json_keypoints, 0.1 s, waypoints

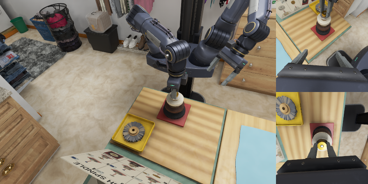R 515 103 166, 0 0 -100, -100 -6 0, 31. L 367 253 188, 40 -41 -82, -71 -71 0, 98. Base. Camera 1016 240 752, -56 -38 -74, -44 89 -12
{"right": {"points": [514.5, 102.9, 285.5, 540.0, 104.8, 165.6, 489.4, 101.5, 165.5]}, "left": {"points": [318.8, 301.7, 285.8, 325.5, 211.2, 187.7, 409.0, 294.3, 187.3]}, "base": [0.0, 0.0, 0.000]}

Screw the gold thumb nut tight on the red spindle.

{"right": {"points": [514.4, 102.7, 286.1, 524.7, 100.1, 166.2, 504.4, 105.4, 166.1]}, "left": {"points": [318.6, 301.3, 286.1, 325.4, 211.3, 187.5, 409.0, 294.3, 187.8]}, "base": [0.1, 0.0, 0.000]}
